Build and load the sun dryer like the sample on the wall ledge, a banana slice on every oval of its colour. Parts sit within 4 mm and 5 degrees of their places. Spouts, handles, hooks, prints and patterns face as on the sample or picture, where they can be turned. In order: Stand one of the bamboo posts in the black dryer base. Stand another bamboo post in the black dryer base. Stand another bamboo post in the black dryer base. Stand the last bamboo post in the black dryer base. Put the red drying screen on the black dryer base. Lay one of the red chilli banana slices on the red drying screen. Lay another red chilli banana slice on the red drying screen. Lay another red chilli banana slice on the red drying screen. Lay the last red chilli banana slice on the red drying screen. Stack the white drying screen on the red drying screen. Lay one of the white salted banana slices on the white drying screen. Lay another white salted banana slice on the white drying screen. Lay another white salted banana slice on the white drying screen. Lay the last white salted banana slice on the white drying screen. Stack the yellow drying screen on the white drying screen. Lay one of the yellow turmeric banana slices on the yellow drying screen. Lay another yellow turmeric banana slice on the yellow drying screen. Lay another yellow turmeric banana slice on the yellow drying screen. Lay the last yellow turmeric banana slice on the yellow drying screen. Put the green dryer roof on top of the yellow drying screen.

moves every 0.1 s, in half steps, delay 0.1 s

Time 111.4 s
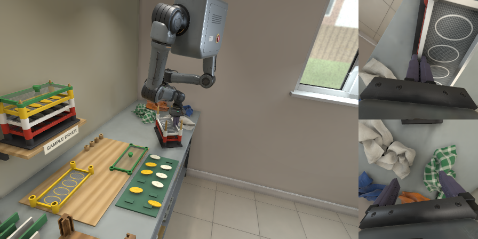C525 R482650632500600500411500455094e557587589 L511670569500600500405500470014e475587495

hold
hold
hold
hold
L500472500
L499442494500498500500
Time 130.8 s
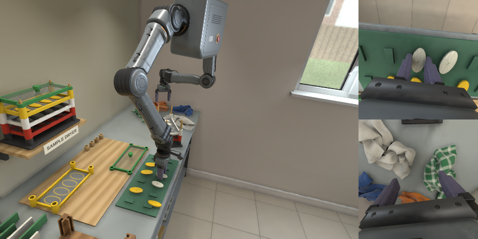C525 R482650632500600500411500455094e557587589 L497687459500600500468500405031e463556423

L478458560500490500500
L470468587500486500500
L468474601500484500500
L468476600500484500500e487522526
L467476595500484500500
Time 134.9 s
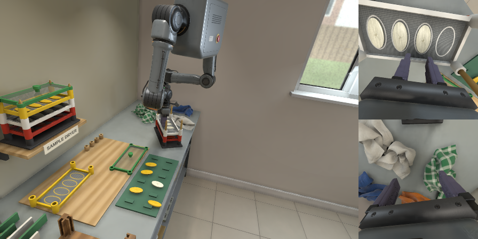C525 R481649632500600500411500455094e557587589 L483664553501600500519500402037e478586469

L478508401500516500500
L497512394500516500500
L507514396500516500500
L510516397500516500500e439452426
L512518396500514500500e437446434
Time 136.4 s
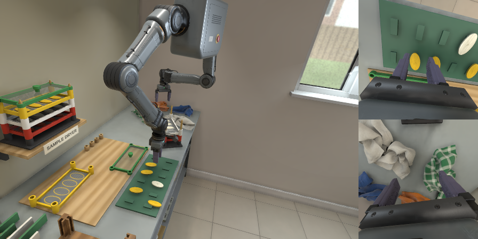C525 R482649632500600500411500455094e557588590 L489677469501600500476500403042e455551422

L515518398500516500500
L513518406500516500500
L511516419500514500500
L506518444500508500500
L504518466498504501500
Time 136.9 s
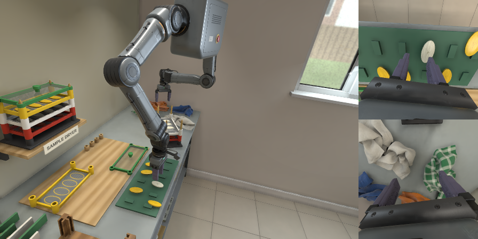C525 R482650632500600500411500455094e557588589 L493682444501600500462501407042e458548419

L502512487
L501504497500500500500
hold
hold
L500512500
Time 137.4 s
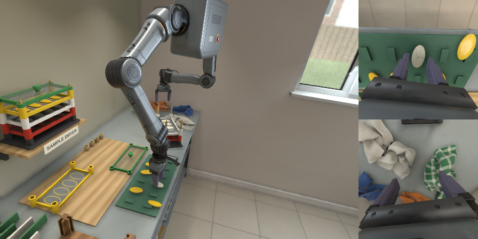C525 R482650632500600500411500455094e557588589 L493684441501600500461500408042e459548419

L503524501501500502488e503520514
L503524501
L500518500
hold
L500504500
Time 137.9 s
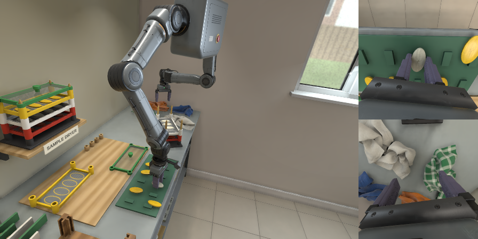C525 R482649632500600500411500455094e557587589 L493688441500600501461500408032e460552421

hold
hold
L500478513500498500500
L503454530500496500500
L504444554500490500500
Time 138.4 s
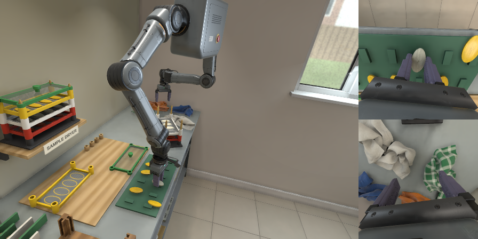C525 R482650632500600500411500455094e557587589 L493683444500600500462500407031e458549420

L509446579500484500500
L511448592500482500500
L510450595500482500500
L509450593500482500500e497512511
L509452593500482500500e497518515
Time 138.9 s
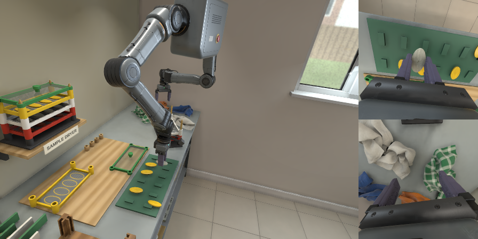C525 R482649632500600500411500455094e557587589 L496667471500600500480500402031e457549420

L509452593500482500500e502524517
L509452593500482500500e508530519
L511452592500482500500e510534522
L509452593500482500500
L509450593500482500500
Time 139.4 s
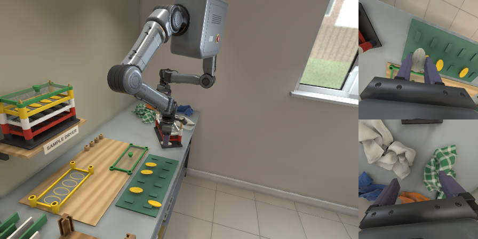C525 R482649632500600500411500455094e557587589 L499654497500600500497500400031e459557426

L511450592500484500500
L511452592500484500500
L508454594500482500500
L509458595500482500500
L510464597501480502500
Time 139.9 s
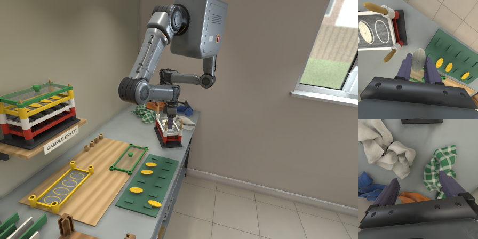C525 R482650632500600500411500455094e557587589 L501642520500600500512500401031e465571439

L509474600501480502500
L510486602500482500500
L511514592500484500500
L509542575500486500500
L503572544500490500500
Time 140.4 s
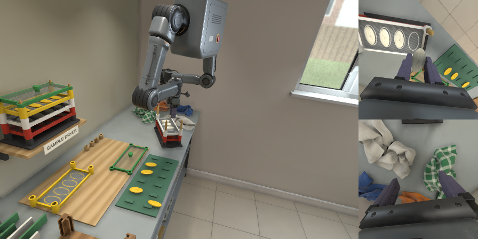C525 R482649632500600500411500455094e557587589 L504645547500600500530500405031e475584461

L500594513
L501596497
L500584496
L499562498
L500538500
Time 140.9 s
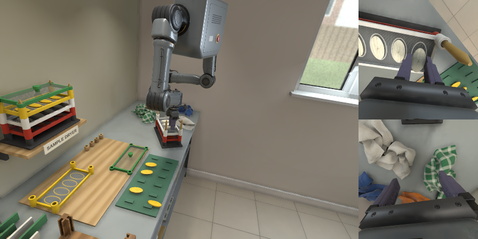C525 R482649632500600500411500455094e557587589 L504666547500600499530499405031e487585463

L498518501
hold
hold
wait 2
L501506497
L501512497
